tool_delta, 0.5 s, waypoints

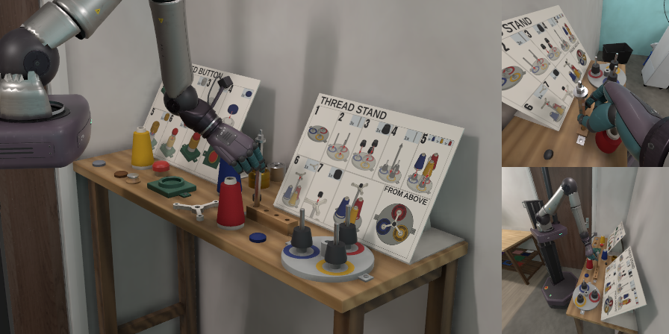R 15 543 1599, 43 80 42, 64 6 -77, 1, tips 15 35 124, 16 58 125, 7 44 66, -10 41 59, -20 38 54. Base. Camera 674, 0 32 95, 100 0 0

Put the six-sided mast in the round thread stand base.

R532505455500500500499t500508498i501494498m500500500r500499500l501500500 B500500500
